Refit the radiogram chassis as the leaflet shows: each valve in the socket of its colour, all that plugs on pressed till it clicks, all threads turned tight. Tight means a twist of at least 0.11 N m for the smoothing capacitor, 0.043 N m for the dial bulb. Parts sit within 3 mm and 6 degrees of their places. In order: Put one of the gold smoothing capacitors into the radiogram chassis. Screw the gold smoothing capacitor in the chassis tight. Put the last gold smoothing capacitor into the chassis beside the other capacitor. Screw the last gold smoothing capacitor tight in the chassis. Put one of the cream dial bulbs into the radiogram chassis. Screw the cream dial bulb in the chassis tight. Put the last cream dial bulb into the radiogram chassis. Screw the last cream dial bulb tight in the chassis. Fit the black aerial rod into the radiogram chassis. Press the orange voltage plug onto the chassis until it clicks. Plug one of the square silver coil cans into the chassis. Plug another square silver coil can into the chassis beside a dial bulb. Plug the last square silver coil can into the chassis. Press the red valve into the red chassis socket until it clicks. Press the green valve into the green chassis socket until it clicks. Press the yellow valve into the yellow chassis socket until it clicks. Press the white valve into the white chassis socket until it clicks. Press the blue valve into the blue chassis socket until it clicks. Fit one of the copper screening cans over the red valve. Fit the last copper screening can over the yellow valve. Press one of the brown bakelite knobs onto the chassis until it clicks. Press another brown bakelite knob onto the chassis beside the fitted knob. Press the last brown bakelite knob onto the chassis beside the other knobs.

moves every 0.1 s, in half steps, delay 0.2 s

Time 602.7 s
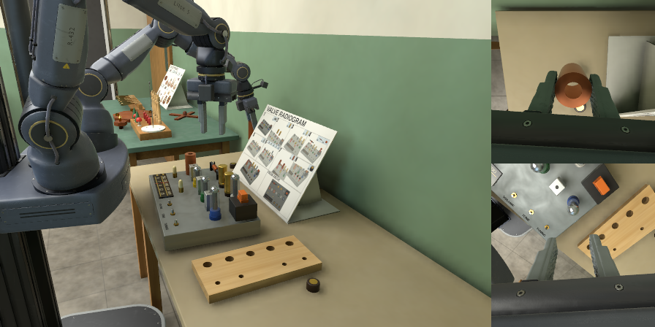C521 R484563464500600500596500470038e435471413 L514594603524597508529501404037e431501582

L432484372500546502500
L430498372500548500500
L430502370498548500500
L428504370498548502500
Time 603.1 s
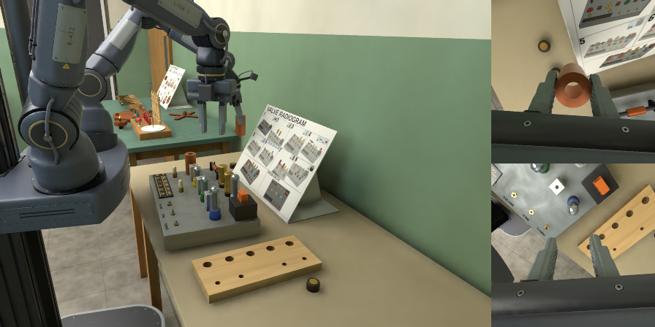C521 R484563464500600500596500470038e435471413 L501585578525597500498501400037e419487578

L430504372500548502500
L428504368500550500500
L428504372498548500500
L428506370498548500500
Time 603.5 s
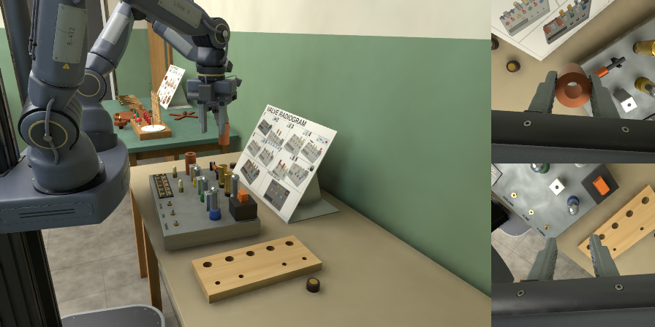C521 R484563464500600500596500470038e435471413 L486586551523597491463501407037e413480573

L430514376500546500500
L448552408500534502500
L468588442498520502500
L484592472498510500500
